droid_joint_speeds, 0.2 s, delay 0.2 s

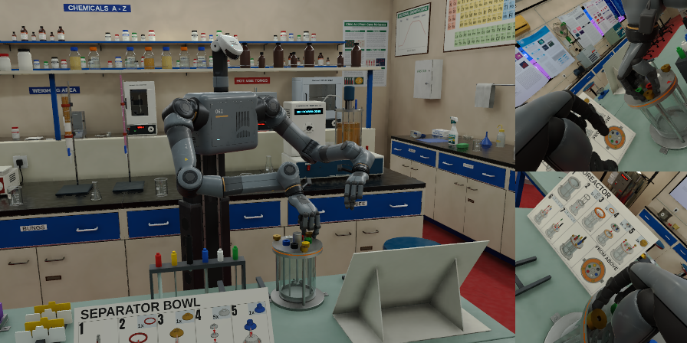R joints 32 20 -58 94 2 -81 75, 567 -8 213, 0 1 -100, 99 -17 0, 12, tips 12 27 123, 25 65 125, 6 45 64, -14 42 56. L joints 16 42 -15 100 83 -58 -44, 590 185 281, 17 -30 -94, -47 81 -35, 19, tips 16 -22 123, 26 -71 125, 6 -44 74, -13 -41 66. Torso joints 827. Base. Camera 1611 -1079 730, -76 62 -20, 63 77 -2

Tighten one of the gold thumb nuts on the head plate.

[0.00, 0.00, 0.00, 0.00, 0.00, 0.00, 0.00, 0.83, 0.008, 0.002, 0.000, 0.001, -0.007, 0.000, 0.000, -0.005, 0.016, -0.001, -0.005, 0.015, 0.00, 0.00, 0.00, 0.00, 0.00, 0.00, 0.00, 0.80, 0.000, 0.000, 0.000, 0.000, 0.000, 0.000, 0.000, 0.000, 0.000, 0.000, 0.000, 0.000, 0.000, 0.000, 0.000, 0.00]
